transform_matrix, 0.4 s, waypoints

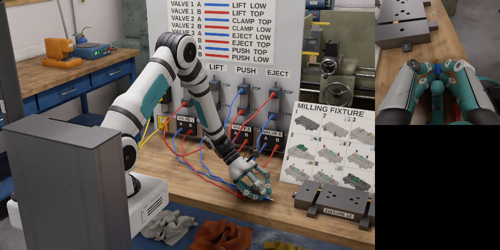R 508 -264 18, -16 -75 -64, -47 63 -62, 21, tips 0 -24 147, 23 -8 146, 7 9 145, 12 -17 93, -10 -3 145. Base. Camera -719 -664 799, 81 45 -38, 47 -88 -3
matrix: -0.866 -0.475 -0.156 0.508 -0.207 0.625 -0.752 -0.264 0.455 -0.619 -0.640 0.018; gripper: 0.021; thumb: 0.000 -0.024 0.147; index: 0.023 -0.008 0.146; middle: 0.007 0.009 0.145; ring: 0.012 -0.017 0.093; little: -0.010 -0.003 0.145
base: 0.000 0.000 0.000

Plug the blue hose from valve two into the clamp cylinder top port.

matrix: -0.847 -0.531 0.030 0.508 -0.374 0.554 -0.744 -0.207 0.379 -0.641 -0.667 0.158; gripper: 0.006; index: 0.023 -0.007 0.147; middle: -0.003 0.001 0.138; ring: 0.012 -0.017 0.094; little: -0.001 0.003 0.138
